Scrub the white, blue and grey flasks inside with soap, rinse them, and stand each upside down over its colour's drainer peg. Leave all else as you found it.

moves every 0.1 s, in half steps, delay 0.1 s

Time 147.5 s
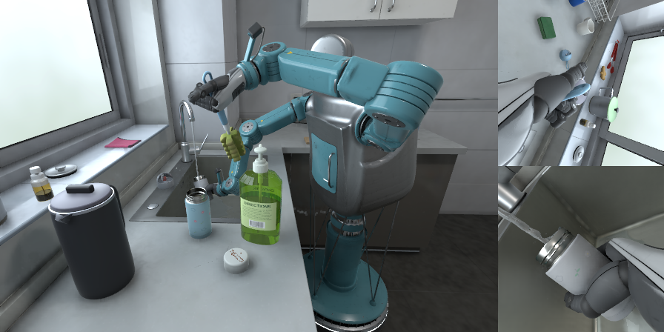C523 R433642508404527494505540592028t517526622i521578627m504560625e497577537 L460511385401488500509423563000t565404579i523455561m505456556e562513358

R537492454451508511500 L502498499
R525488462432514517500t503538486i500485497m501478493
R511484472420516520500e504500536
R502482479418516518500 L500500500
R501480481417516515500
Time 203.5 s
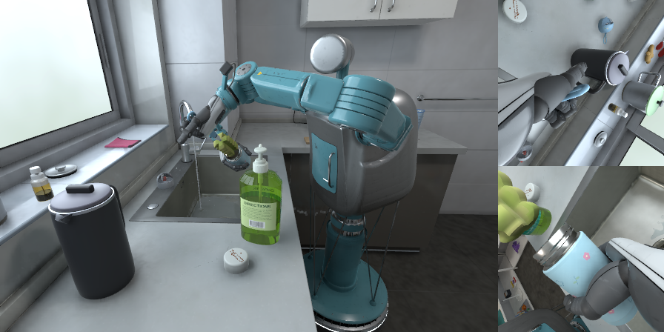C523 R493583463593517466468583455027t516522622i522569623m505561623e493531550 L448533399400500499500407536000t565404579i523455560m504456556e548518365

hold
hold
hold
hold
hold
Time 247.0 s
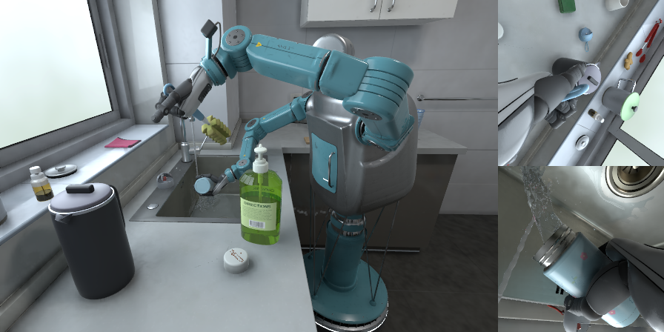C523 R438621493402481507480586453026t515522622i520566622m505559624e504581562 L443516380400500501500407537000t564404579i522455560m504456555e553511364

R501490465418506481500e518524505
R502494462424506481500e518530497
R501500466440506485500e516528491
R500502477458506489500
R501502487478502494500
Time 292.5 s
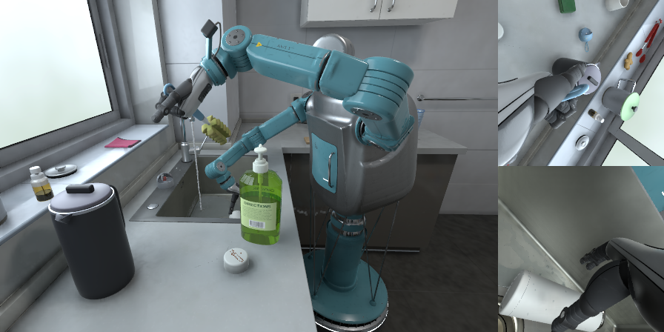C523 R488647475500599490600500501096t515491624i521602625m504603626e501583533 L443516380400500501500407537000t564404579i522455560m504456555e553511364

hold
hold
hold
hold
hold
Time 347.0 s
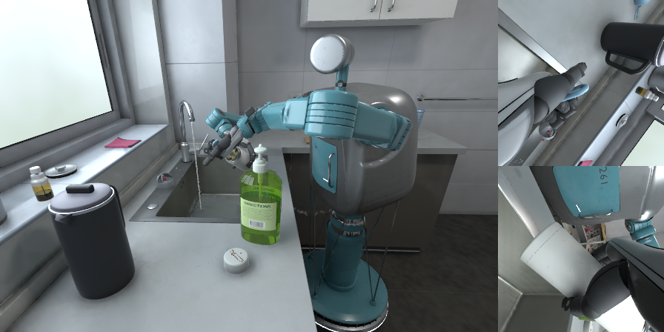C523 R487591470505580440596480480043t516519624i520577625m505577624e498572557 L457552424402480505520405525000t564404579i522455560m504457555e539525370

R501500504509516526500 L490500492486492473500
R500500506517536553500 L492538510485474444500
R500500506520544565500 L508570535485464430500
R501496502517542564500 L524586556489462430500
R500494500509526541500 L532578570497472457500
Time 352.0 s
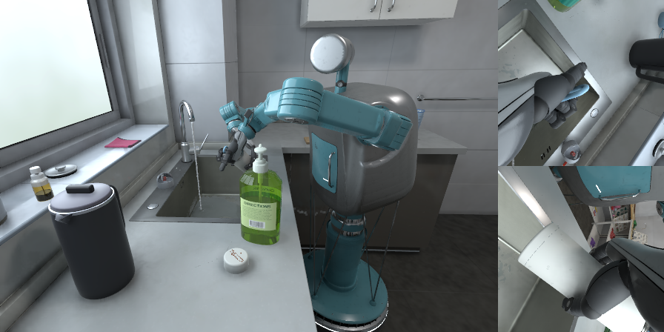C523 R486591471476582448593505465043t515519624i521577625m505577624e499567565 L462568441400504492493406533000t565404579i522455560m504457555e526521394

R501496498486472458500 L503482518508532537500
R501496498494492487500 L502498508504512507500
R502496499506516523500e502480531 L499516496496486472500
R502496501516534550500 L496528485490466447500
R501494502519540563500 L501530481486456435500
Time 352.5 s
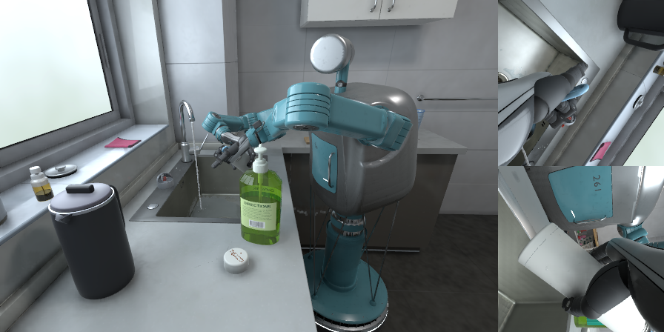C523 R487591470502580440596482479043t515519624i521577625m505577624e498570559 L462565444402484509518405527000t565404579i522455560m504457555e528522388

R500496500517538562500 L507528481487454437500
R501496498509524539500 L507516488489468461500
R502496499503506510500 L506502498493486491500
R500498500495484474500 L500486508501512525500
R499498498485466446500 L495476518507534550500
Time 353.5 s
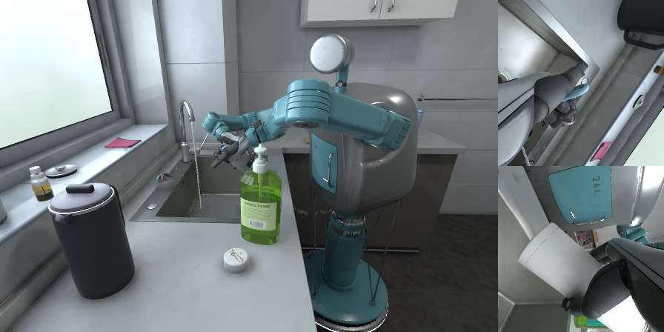C523 R488591470511579439595475484043t515519624i521577625m505577624e498570557 L462564445403478513525406524000t565404579i522455560m504457555e529521387

R500496500513530546500 L487494445486466456500
R501496502510522537500 L482472428488472464500
R501498502504508513500 L477454417
Rt504535489m499488497 L473446410
L476444411i501498496m501496497e554478441
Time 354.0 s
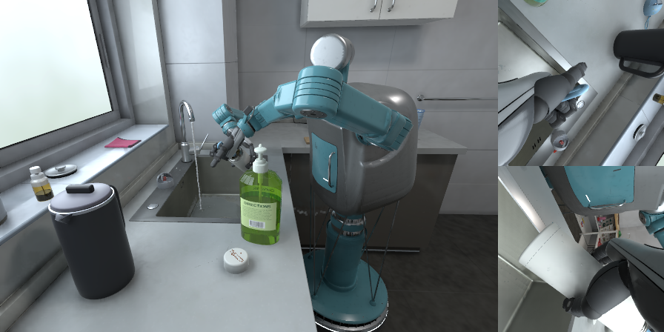C523 R487591471483582445595499468043t514519624i521577625m505578624e499567564 L458560431400500497499405532000t565404579i522455560m504457555e534515383

R502498501e499494502 L476440413i500499498m501499499e552482448
L473438408
L468430391m501498498
L466424383
L478444419i501497495m501495496
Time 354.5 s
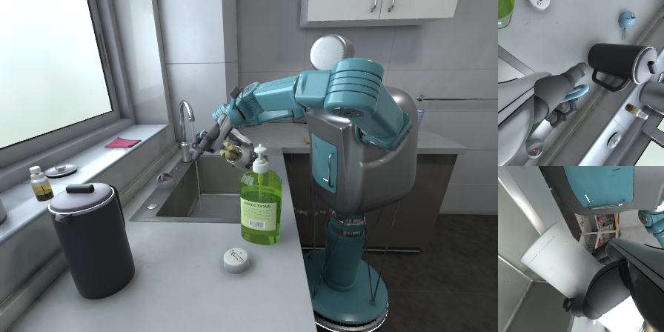C523 R487590470483582445595498469043t514519624i521577625m504578625e498566564 L451544406400500496499405532000t565404579i522455561m505457556e547512369

L492480469
Li501498495
L501500502i500499497m501498498
hold
Li500497495m501495496
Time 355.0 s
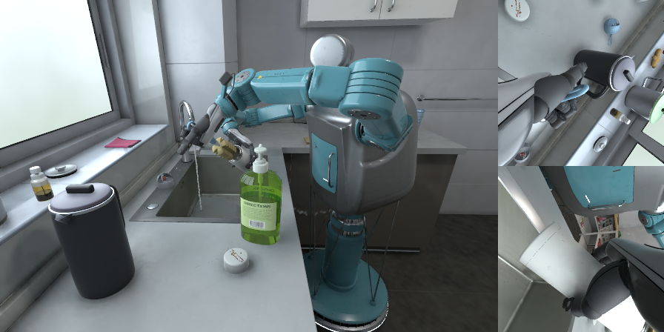C523 R487591471483582445595498469043t515519624i521577625m504578624e499566564 L448537396400500497499405532000t565404579i523456560m505457556e551512366

hold
hold
hold
hold
hold
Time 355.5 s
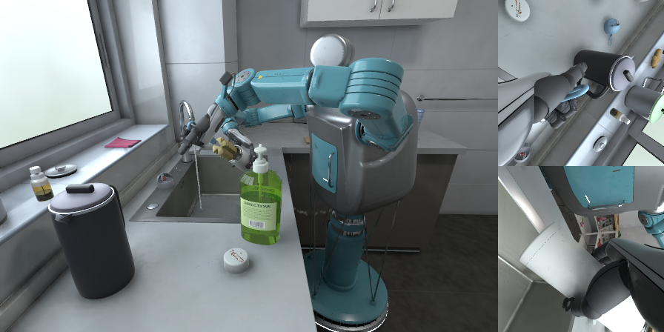C523 R487591471484582445595498469043t515519624i521577625m504578624e499566564 L448537396400500497499405532000t565404579i523456560m505457555e551512366

hold
hold
hold
hold
hold
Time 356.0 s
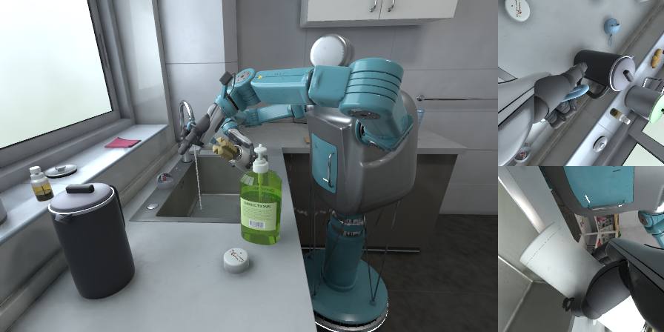C523 R487591471484582445595498469043t515519624i521577625m504578624e499566564 L448537396400500497499405532000t565404579i523456560m505457555e551512366

hold
hold
hold
hold
hold
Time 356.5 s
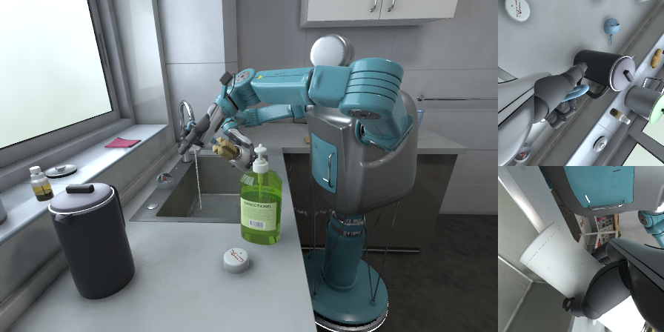C523 R487591471484582445595498469043t515519624i521577625m504578624e499566564 L448537396400500497499405532000t565404579i523456560m505457555e551512366

hold
hold
hold
hold
hold
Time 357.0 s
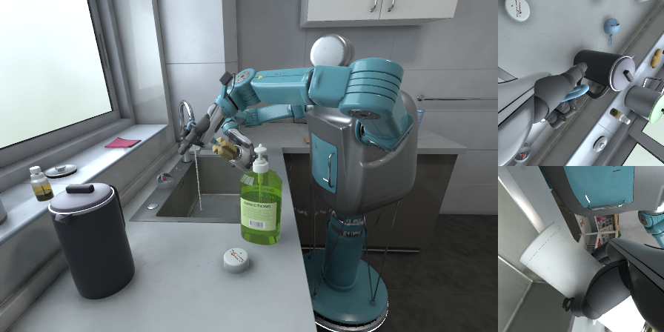C523 R487591471484582445595498469043t515519624i521577625m504578624e499566564 L448537396400500497499405532000t565404579i523456560m505457555e551512366

hold
hold
hold
hold
hold
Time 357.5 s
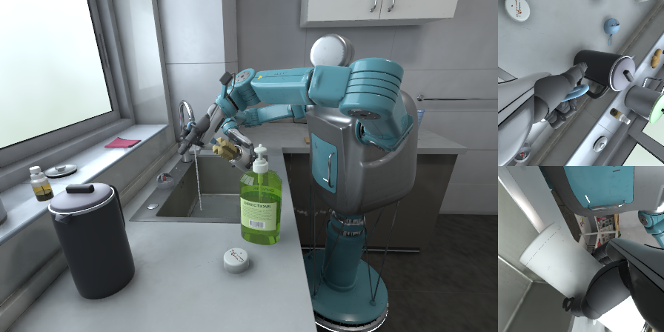C523 R487591471484582445595498469043t515519624i521577625m504578624e499566564 L448537396400500497499405532000t565404579i523456560m505457555e551512366

hold
hold
Rt505535489i500475494
hold
hold
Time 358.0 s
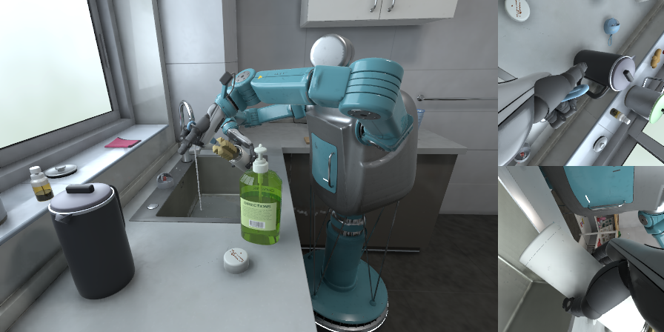C523 R487591471484582445595498469043t515519624i521577625m504578624e499566564 L448537396400500497499405532000t565404579i523456560m505457555e551512366

hold
hold
hold
hold
hold
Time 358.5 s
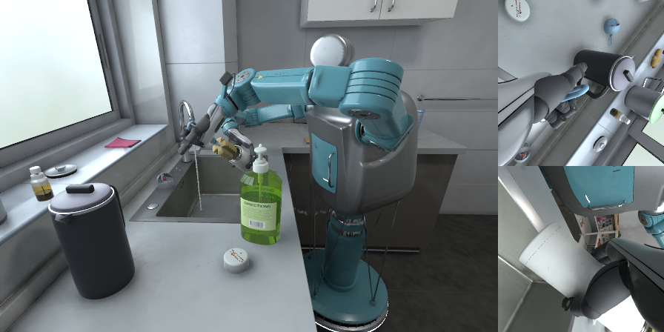C523 R487591471484582445595498469043t516519624i522577625m504578624e499566564 L448537396400500497499405532000t565404579i523456560m505457555e551512366

hold
hold
hold
hold
hold
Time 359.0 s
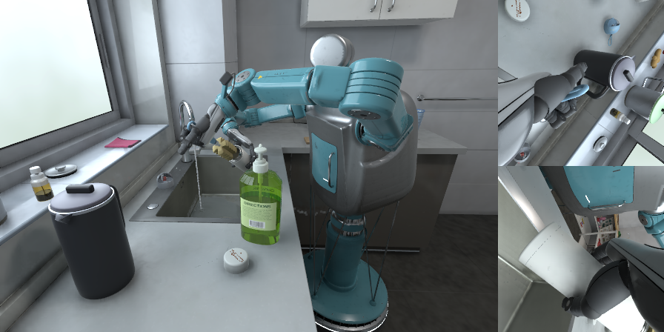C523 R487591471484582445595498469043t516519624i522577625m504578624e499566564 L448537396400500497499405532000t565404579i523456560m505457555e551512366

hold
hold
hold
hold
hold
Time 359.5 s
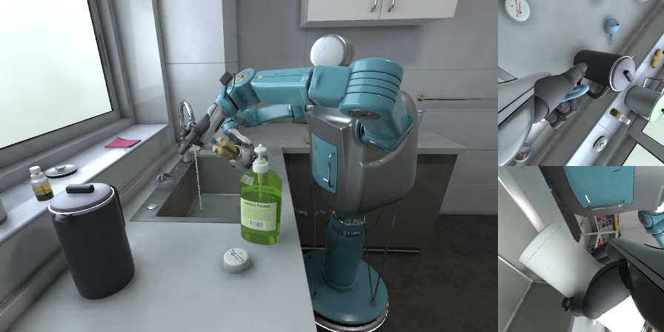C523 R487591471484582445595498469043t516519624i522577625m504578624e499566564 L448537396400500497499405532000t565404579i523456560m505457555e551512366

hold
hold
hold
R498502499493508504500 L500484484
R497506497482516509500 L500466461
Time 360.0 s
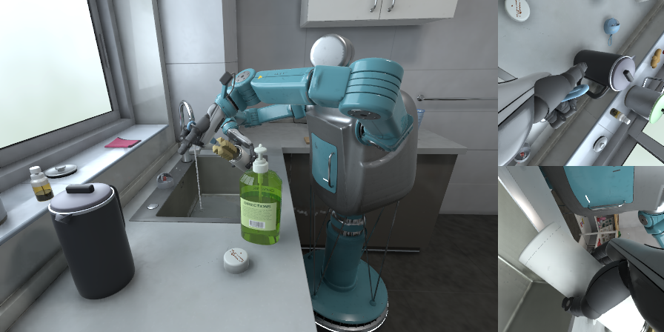C523 R487591471484582445595498469043t516519624i522577625m504578624e499566564 L448537396400500497499405532000t565404579i523456560m505457555e551512366

R495508495471526516500 L498448440
R494512493462532519500 L498440432
R494514493458536520500 L498446438e523490492
R494514493460534521500 L498460455
R494510493467528517500 L499478473
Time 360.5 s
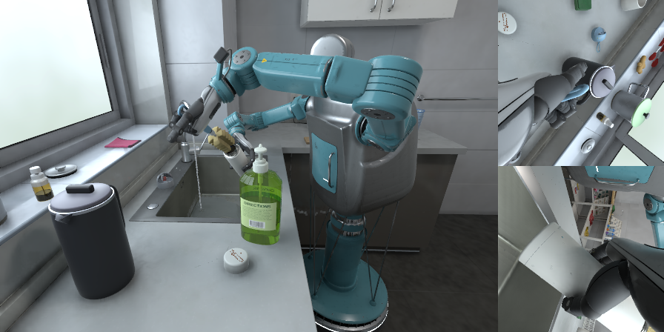C523 R484593468459561432585499447043t516519624i522577625m504577624e508574576 L447525382400500497499405532000t565404579i523456560m505457555e557510362

R496506495477520513500 L499492490i500499497m501498498
R497502497488510508500
Li501497495m501495496
hold
hold
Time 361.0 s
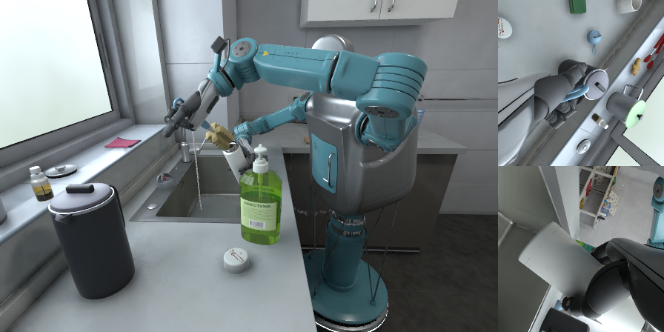C523 R483594467443543430576497435043t516519624i522577625m504577624e515579581 L447522379400500497499405532000t565404579i523456560m505457556e558510362

hold
hold
hold
Rt502535489
hold
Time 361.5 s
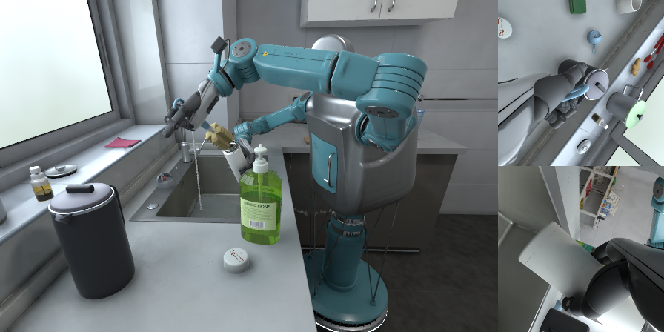C523 R483594467443544430576497435043t516519624i522577625m504577624e515579581 L447522379400500497499405532000t565404579i523456560m505457555e558510362

hold
hold
hold
hold
hold
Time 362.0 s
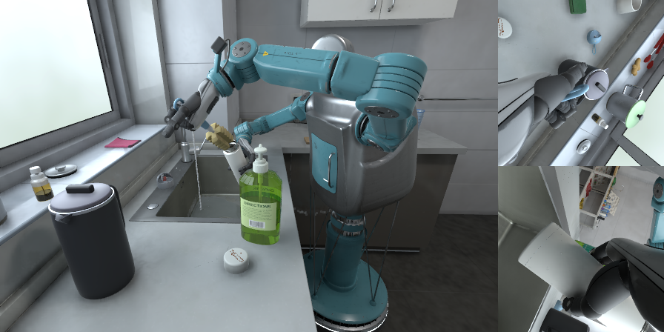C523 R483594467443544430576497435043t515519624i522577625m504578624e515579581 L447522379400500497499405532000t565404579i523456560m505457555e558510362

hold
hold
hold
hold
hold
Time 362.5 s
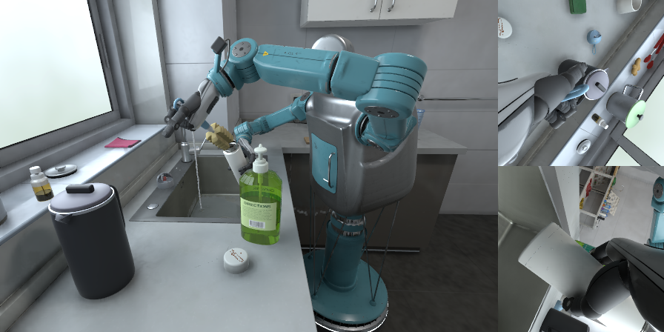C523 R483594467443544430576497435043t515519624i522577625m504578624e515579581 L447522379400500497499405532000t565404579i523456560m505457555e558510362

hold
hold
hold
hold
hold
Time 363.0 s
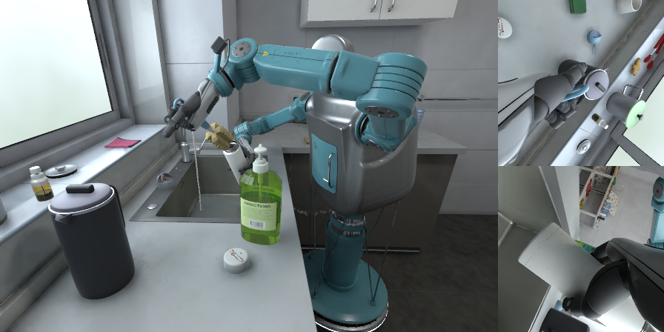C523 R483594467443544430576497435043t515519624i522577625m504578624e515579581 L447522379400500497499405532000t565404579i523456560m505457555e558510362

hold
hold
hold
hold
hold
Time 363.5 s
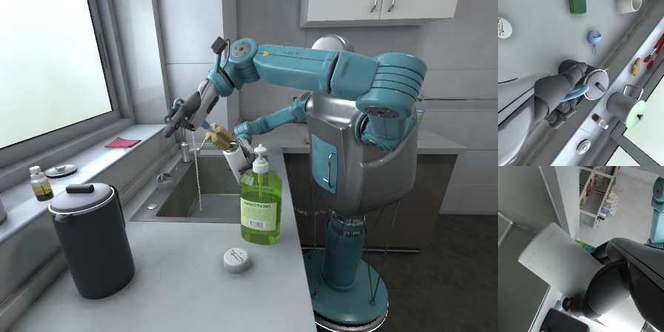C523 R483594467443544430576497435043t515519624i522577625m504578624e515579581 L447522379400500497499405532000t565404579i523456560m505457555e558510362

hold
hold
Rt504535489m500487496
hold
hold
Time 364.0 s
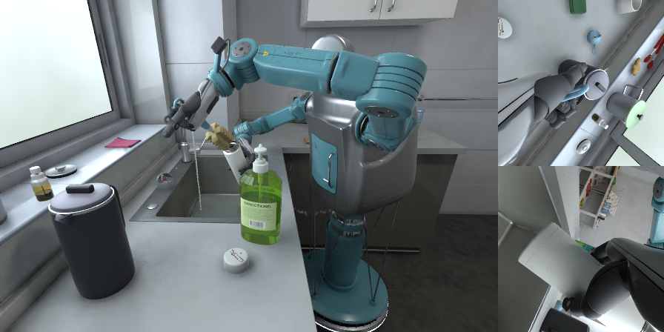C523 R483594467443544430576497435043t515519624i522577625m504577624e515579581 L447522379400500497499405532000t565404579i523456560m505457555e558510362

hold
hold
hold
hold
hold
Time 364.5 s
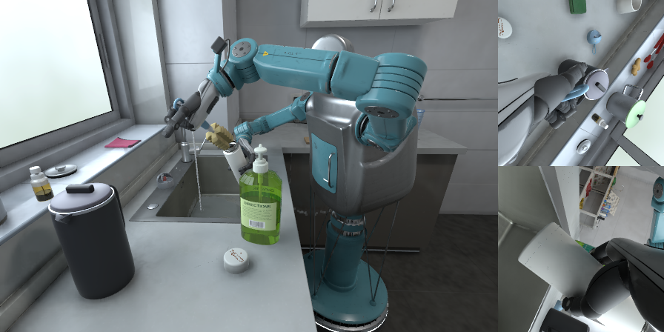C523 R483594467443544430576497435043t516519624i522577625m504577624e515579581 L447522379400500497499405532000t565404579i523456560m505457555e558510362

hold
hold
hold
hold
hold
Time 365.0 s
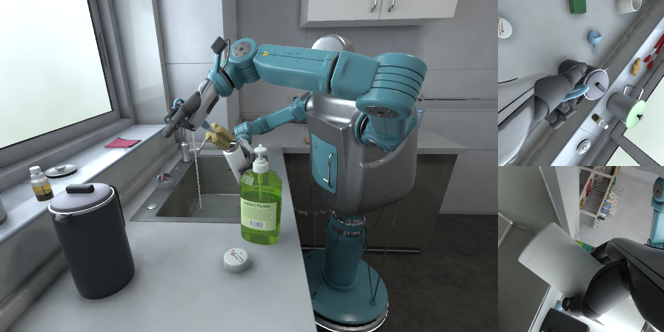C523 R483594467443544430576497435043t516519624i522577625m504577624e515579581 L447522379400500497499405532000t565404579i523456560m505457555e558510362

hold
hold
hold
hold
hold
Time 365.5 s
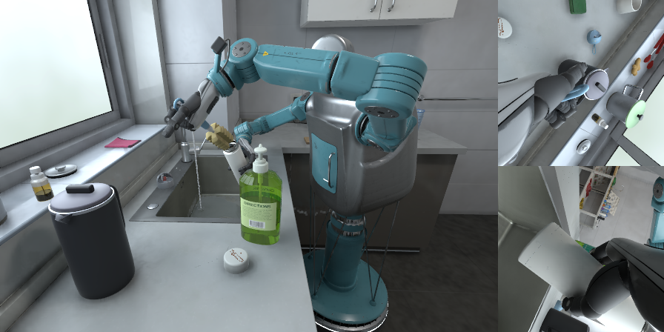C523 R483594467443544430576497435043t516519624i522577625m504577624e515579581 L447522379400500497499405532000t565404579i523456560m505457555e558510362

hold
hold
hold
hold
hold
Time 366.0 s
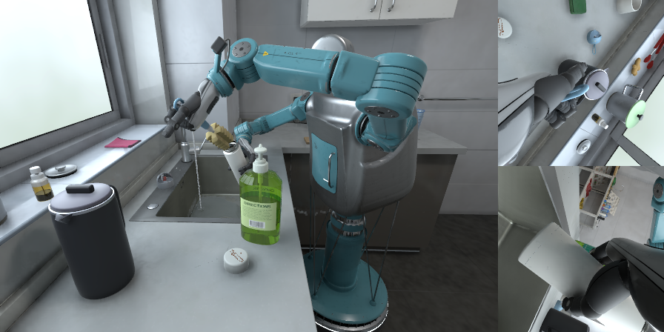C523 R483594467443544430576497435043t516519624i522577625m504577624e515579581 L447522379400500497499405532000t565404579i523456560m505457555e558510362

hold
hold
hold
hold
hold
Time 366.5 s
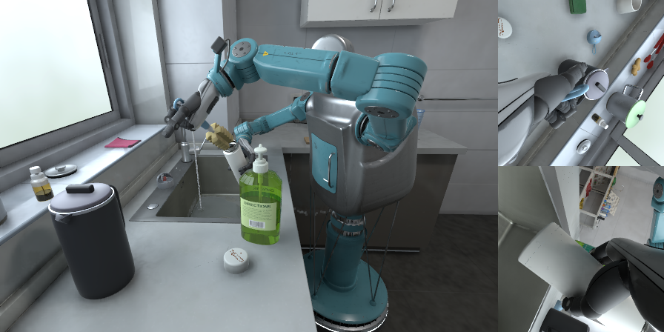C523 R483594467443544430576497435043t516519624i522577625m504577624e515579581 L447522379400500497499405532000t565404579i523456560m505457555e558510362

hold
hold
hold
hold
hold
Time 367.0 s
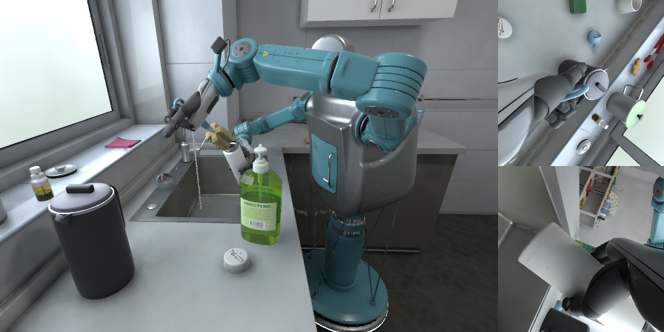C523 R483594467443544430576497435043t516519624i522577625m504577624e515579581 L447522379400500497499405532000t565404579i523456560m505457555e558510362

hold
hold
hold
hold
hold
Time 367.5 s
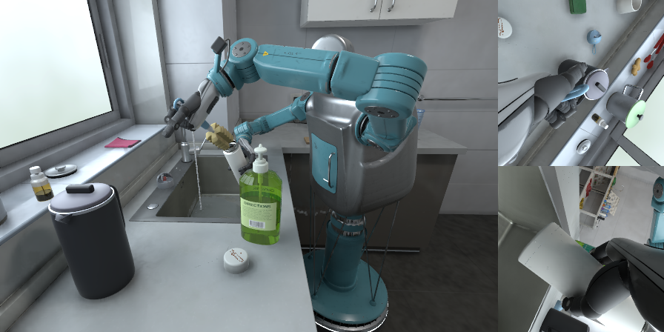C523 R483594467443544430576497435043t516519624i522577625m504577624e515579581 L447522379400500497499405532000t565404579i523456560m505457555e558510362

hold
hold
hold
hold
hold
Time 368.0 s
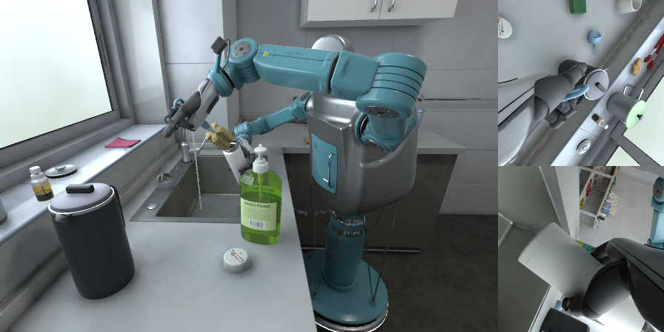C523 R483594467443544430576497435043t516519624i522577625m504577624e515579581 L447522379400500497499405532000t565404579i523456560m505457555e558510362

hold
hold
hold
hold
hold
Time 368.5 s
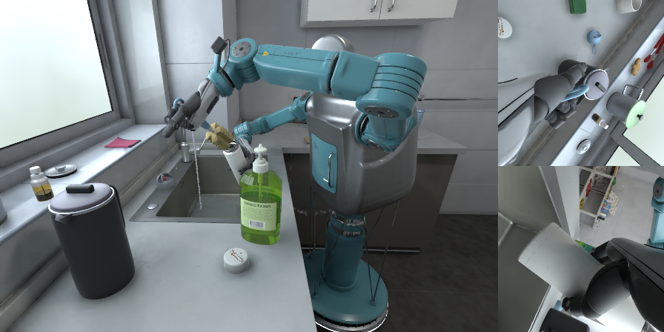C523 R483594467443544430576497435043t516519624i522577625m504577624e515579581 L447522379400500497499405532000t565404579i523456560m505457555e558510362

hold
hold
hold
hold
hold
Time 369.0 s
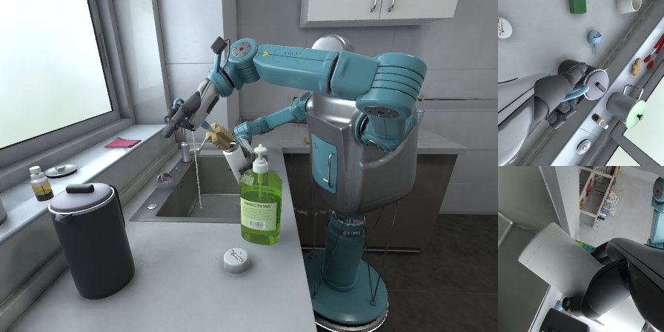C523 R483594467443544430576497435043t516519624i522577625m504577624e515579581 L447522379400500497499405532000t565404579i523456560m505457555e558510362

hold
hold
hold
hold
hold
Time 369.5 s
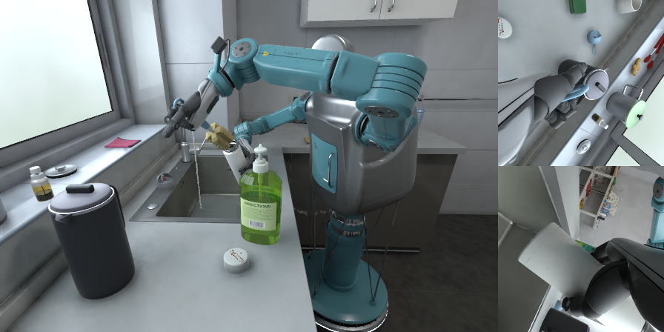C523 R483594467443544430576497435043t516519624i522577625m504577624e515579581 L447522379400500497499405532000t565404579i523456560m505457555e558510362

hold
hold
hold
hold
hold
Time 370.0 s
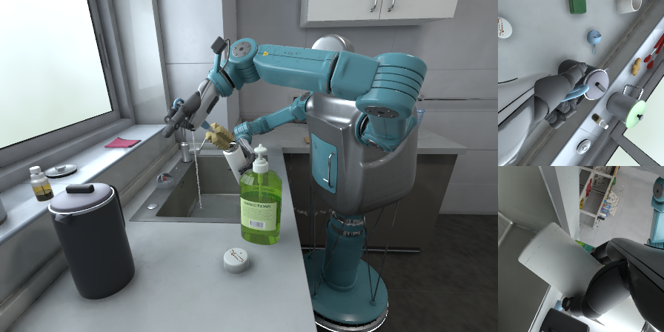C523 R483594467443544430576497435043t516519624i522577625m504577624e515579581 L447522379400500497499405532000t565404579i523456560m505457555e558510362

hold
hold
hold
hold
hold
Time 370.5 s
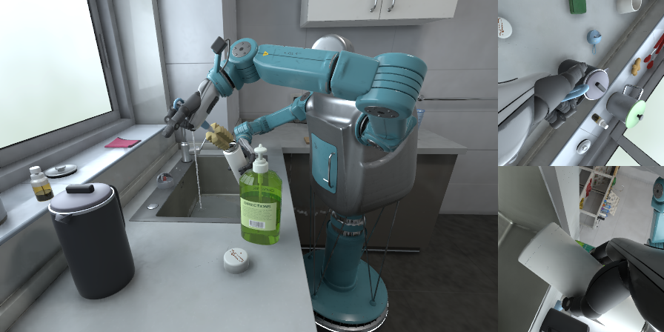C523 R483594467443544430576497435043t516519624i522577625m504577624e515579581 L447522379400500497499405532000t565404579i523456560m505457555e558510362

hold
hold
hold
hold
hold
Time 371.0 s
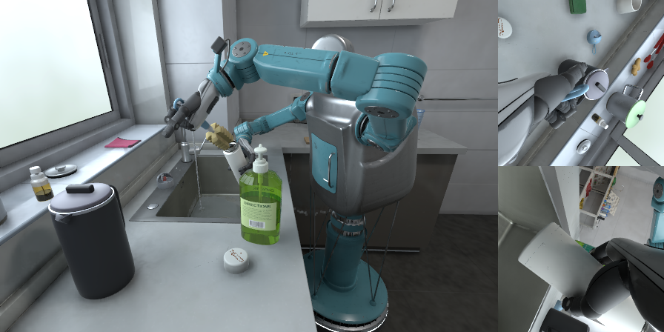C523 R483594467443544430576497435043t516519624i522577625m504577624e515579581 L447522379400500497499405532000t565404579i523456560m505457555e558510362

hold
hold
hold
hold
hold
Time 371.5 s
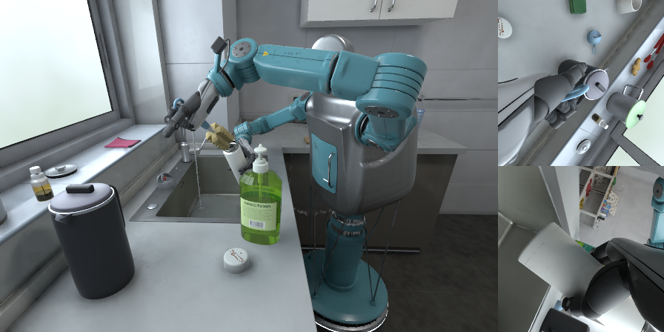C523 R483594467443544430576497435043t516519624i522577625m504577624e515579581 L447522379400500497499405532000t565404579i523456560m505457555e558510362

hold
hold
hold
hold
hold
